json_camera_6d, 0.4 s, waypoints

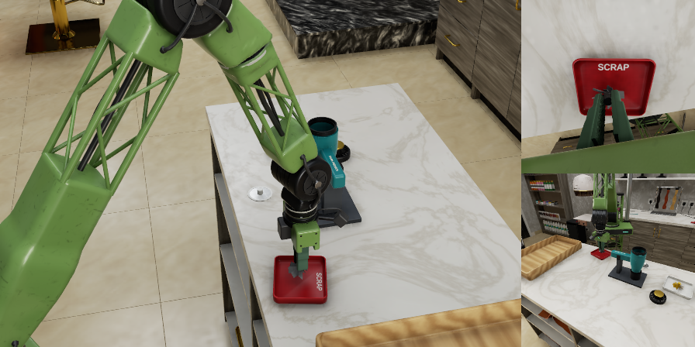R 83 193 1502, 3 82 57, 22 55 -80, 12. Base. Camera 1057, -3 -82 -57
{"arm": {"position": [0.083, 0.193, 1.502], "rotation": [0.976, -0.148, 0.161, 0.217, 0.554, -0.804], "gripper": 0.012}, "base": [0.000, 0.000, 0.000]}

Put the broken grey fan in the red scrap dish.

{"arm": {"position": [0.084, 0.209, 1.514], "rotation": [0.976, -0.148, 0.162, 0.217, 0.554, -0.804], "gripper": 0.007}, "base": [0.000, 0.000, 0.000]}
